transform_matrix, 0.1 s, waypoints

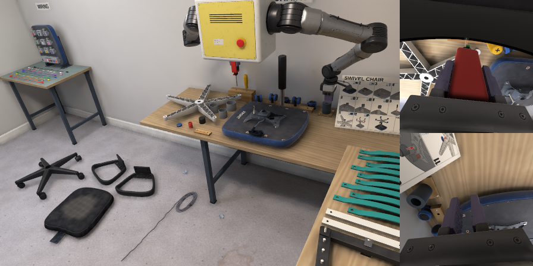R 396 -330 817, -1 0 -100, -100 -2 1, 18. L 571 346 917, 1 -1 -100, -10 -99 1, 42. Base. Camera -1225 -672 1640, 67 53 -52, 55 -82 -14
right matrix: 0.017 -1.000 -0.006 0.396 -1.000 -0.017 -0.003 -0.330 0.003 0.006 -1.000 0.817; gripper: 0.018
left matrix: 0.995 -0.102 0.010 0.571 -0.102 -0.995 -0.013 0.346 0.011 0.012 -1.000 0.917; gripper: 0.042
base: 0.000 0.000 0.000

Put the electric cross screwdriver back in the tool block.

right matrix: 0.017 -1.000 -0.006 0.396 -1.000 -0.017 -0.002 -0.330 0.002 0.006 -1.000 0.817
left matrix: 0.998 -0.060 0.015 0.582 -0.060 -0.998 -0.006 0.358 0.015 0.005 -1.000 0.892; gripper: 0.032
